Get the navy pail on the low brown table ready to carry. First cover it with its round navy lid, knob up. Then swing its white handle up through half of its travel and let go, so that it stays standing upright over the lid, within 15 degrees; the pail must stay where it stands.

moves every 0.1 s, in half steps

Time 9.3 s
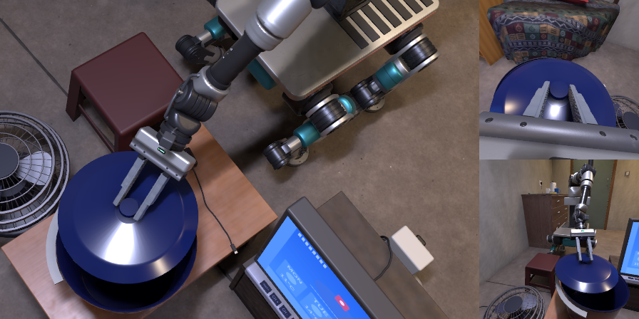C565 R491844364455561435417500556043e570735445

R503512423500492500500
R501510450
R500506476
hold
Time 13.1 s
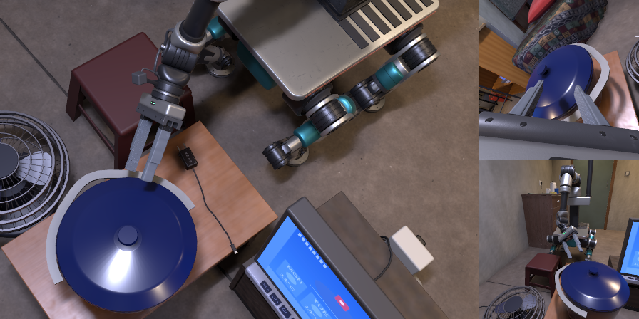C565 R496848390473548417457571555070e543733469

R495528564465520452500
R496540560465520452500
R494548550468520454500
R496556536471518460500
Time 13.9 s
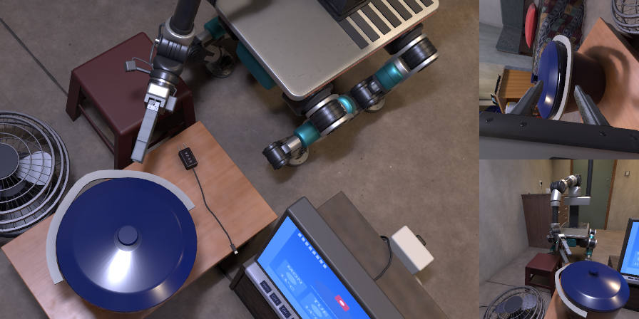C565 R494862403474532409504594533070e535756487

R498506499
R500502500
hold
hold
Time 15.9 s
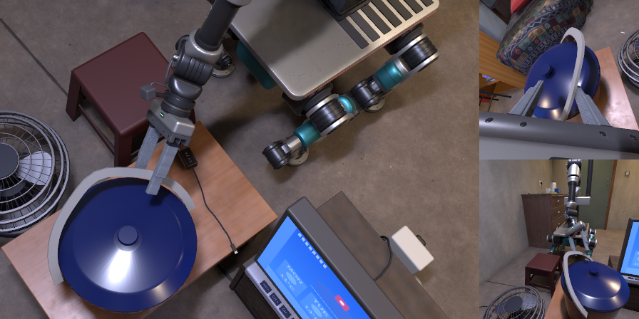C565 R500843380468565431458555572070e552720459

R537470429552480529500
R540474432550482527500
R541480440546484524500
R536486449540488518500
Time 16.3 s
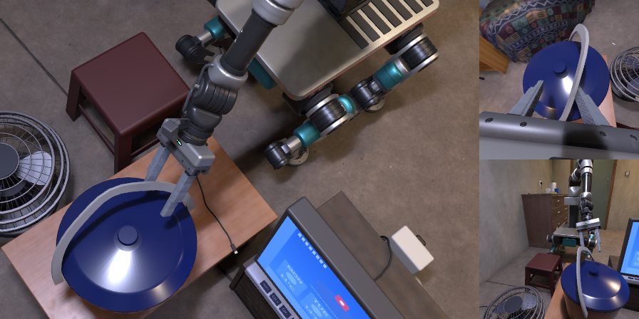C565 R506838369464577448443526578070e568715449

R527492463531490513500
R518496476521494510500
hold
hold
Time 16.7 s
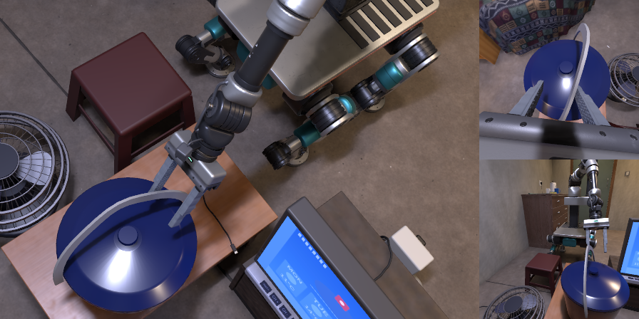C565 R509838365461581456439513578070e573716445

R501500498502500501500
R500500500
hold
hold
hold
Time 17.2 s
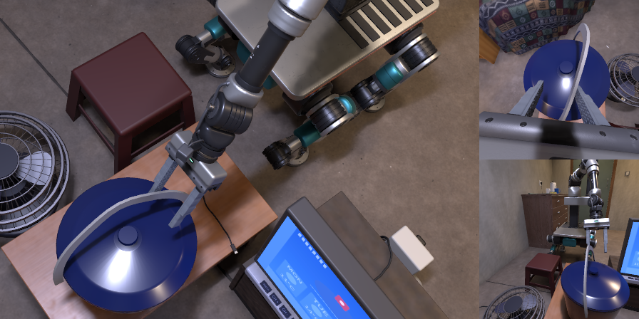C565 R510838365461581457439513579070e574716445

R500500500500500500460
R500500500500500500460
R500500500501500498460
R499500502501500498465
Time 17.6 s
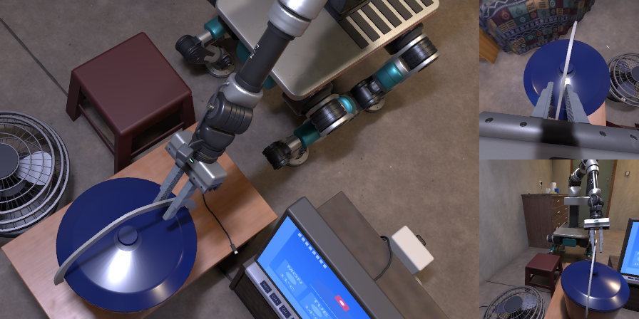C565 R510838365461581457440513579016e574716445

hold
R500500500
hold
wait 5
R501500498500500500524
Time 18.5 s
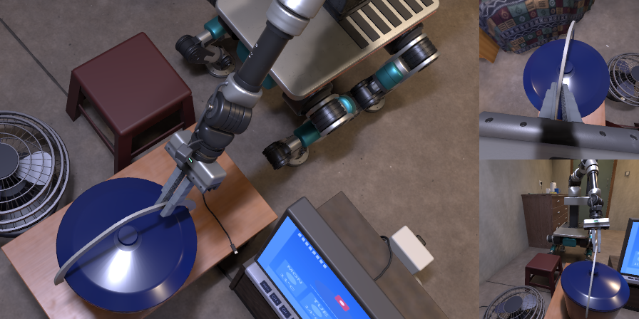C565 R509838365461582457439512579012e573716445

hold
hold
hold
hold
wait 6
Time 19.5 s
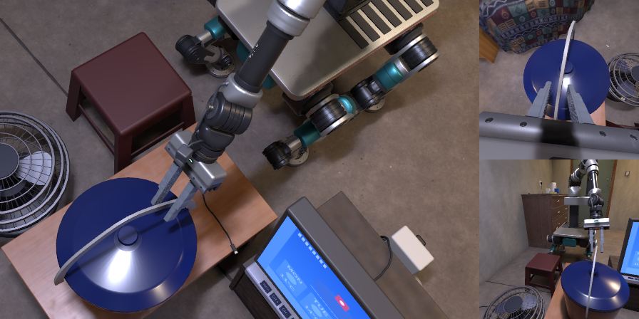C565 R510838365461582457439512579036e573716445

R508484507500500500540
R518462513500500500540
R533432520500500500540
R539414525500500500540
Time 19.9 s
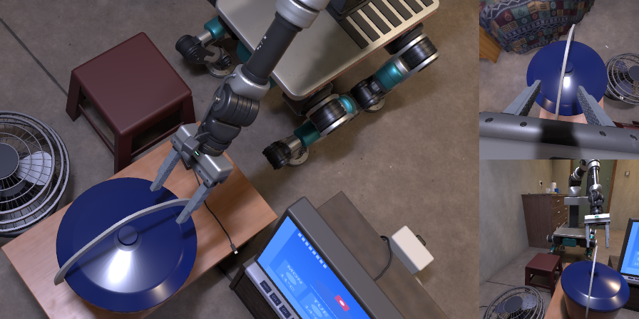C565 R513831368461581457439513579092e576710446

R540410527500500500540
R534418524500500500526
R525438517
R516458512
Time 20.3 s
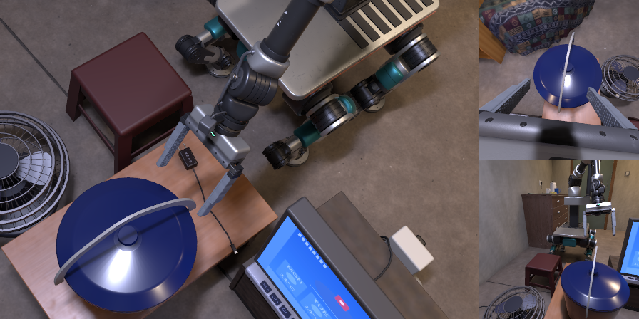C565 R518817371461581457439513578128e582696449

R509478505
hold
hold
R500500500
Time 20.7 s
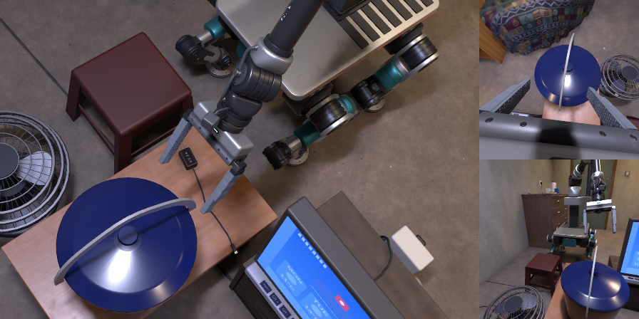C565 R519816372461581457439513579128e583693450

hold
hold
hold
hold
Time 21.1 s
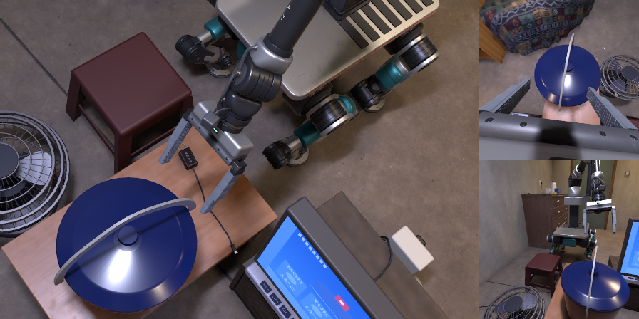C565 R519816372461581457439513579128e583693450

hold
hold
hold
hold
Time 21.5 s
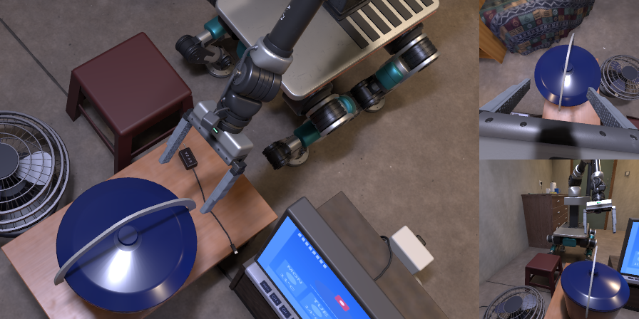C565 R519816372461581457439513578128e583693450

done
